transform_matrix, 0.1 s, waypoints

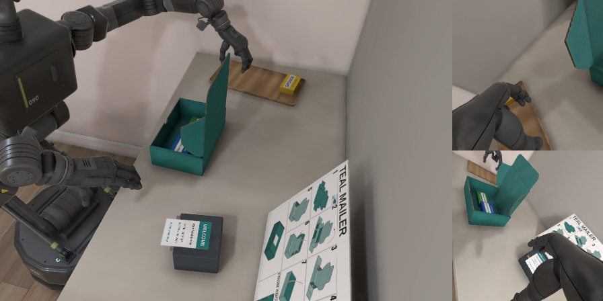R 522 -210 990, 10 14 -99, 56 81 17, 96, tips 15 -12 123, 21 106 124, 4 106 126, -13 107 121, -28 104 102. L 504 483 930, 0 -1 -100, -100 -3 0, 66, tips 15 -6 125, 24 -87 126, 7 -88 125, -10 -40 66, -21 -39 59. Base. Camera 978 -587 1674, -29 64 -71, 89 45 4
right matrix: -0.824 0.558 0.100 0.522 0.567 0.812 0.140 -0.210 -0.003 0.172 -0.985 0.990; gripper: 0.096; thumb: 0.015 -0.012 0.123; index: 0.021 0.106 0.124; middle: 0.004 0.106 0.126; ring: -0.013 0.107 0.121; little: -0.028 0.104 0.102
left matrix: 0.034 -0.999 -0.004 0.504 -0.999 -0.033 -0.005 0.483 0.005 0.004 -1.000 0.930; gripper: 0.066; thumb: 0.015 -0.006 0.125; index: 0.024 -0.087 0.126; middle: 0.007 -0.088 0.125; ring: -0.010 -0.040 0.066; little: -0.021 -0.039 0.059
base: 0.000 0.000 0.000

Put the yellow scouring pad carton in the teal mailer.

right matrix: -0.827 0.554 0.098 0.523 0.562 0.815 0.141 -0.210 -0.002 0.171 -0.985 0.990; index: 0.021 0.106 0.125; middle: 0.004 0.106 0.125; little: -0.028 0.104 0.103
left matrix: -0.015 -1.000 -0.002 0.580 -1.000 0.015 -0.001 0.510 0.001 0.002 -1.000 0.930; middle: 0.006 -0.087 0.125
